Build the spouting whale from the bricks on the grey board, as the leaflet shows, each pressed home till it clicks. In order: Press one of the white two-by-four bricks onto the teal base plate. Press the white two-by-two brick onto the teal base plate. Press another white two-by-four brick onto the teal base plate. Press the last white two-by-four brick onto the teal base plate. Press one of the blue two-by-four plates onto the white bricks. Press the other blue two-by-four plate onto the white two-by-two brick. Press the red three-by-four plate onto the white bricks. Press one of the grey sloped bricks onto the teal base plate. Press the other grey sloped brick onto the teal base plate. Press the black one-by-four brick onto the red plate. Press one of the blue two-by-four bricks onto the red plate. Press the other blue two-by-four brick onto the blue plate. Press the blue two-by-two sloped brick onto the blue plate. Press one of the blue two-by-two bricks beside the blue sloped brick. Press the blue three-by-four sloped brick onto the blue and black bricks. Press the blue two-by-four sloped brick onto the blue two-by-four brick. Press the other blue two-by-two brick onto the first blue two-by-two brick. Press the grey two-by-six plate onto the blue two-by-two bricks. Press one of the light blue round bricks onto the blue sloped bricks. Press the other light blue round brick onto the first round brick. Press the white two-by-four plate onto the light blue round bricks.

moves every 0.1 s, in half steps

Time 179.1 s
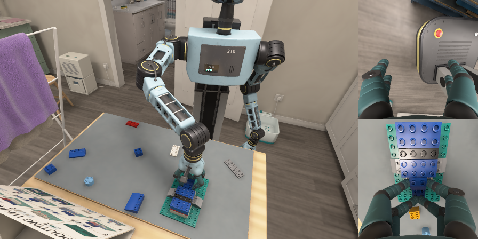C538 R516652353500600499406500535025t518480630i519520630m481505626r481495626e475580416 L620756474483598501402482508112t519566631i519434631m481434631r481566631e609636505

hold
hold
R498508501
R497496502
R497494502504502499500
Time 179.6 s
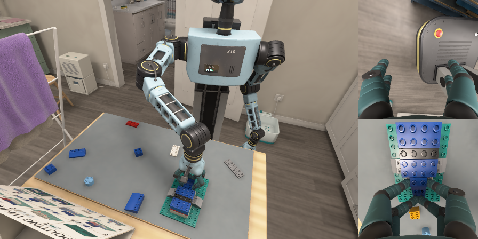C538 R516652353499600499406500535025t519480630i519521630m481505626r481495626e475580416 L620756474483598501402482508112t519566631i519434631m481434631r481566631e609636505

R497496502
R497498502
R497500502
R497502502
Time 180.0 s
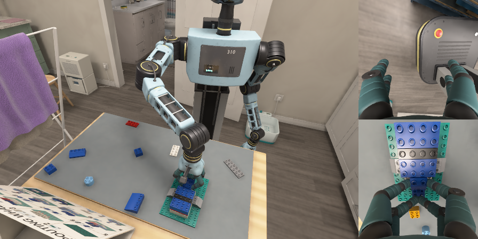C538 R516652353500600500407499536025t518480630i519521630m481505626r481495626e475580416 L620756474483598502402483508112t519566631i519434631m481434631r481566631e609636505

hold
R500504503
R500508503
R498514501
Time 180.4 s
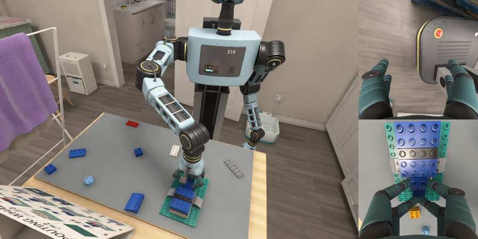C538 R516652353500600500407500536025t518480630i519521630m481505626r481495626e475580416 L620756474483598502402482508112t519566631i519434631m481434631r481566631e609636505

R500520503
R500522503
hold
R498518501
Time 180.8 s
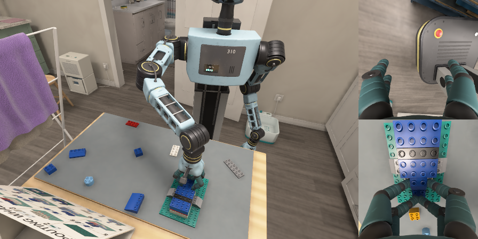C538 R516653354499600499407500536025t518480630i519521630m481505626r481495626e476581416 L620756474483598501402482508112t519566631i519434631m481434631r481566631e609636505

hold
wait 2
R498508501
R498500501t500516494i500475490m500487493r500513493
R498498501t500506499i500491498m500495498r500504498
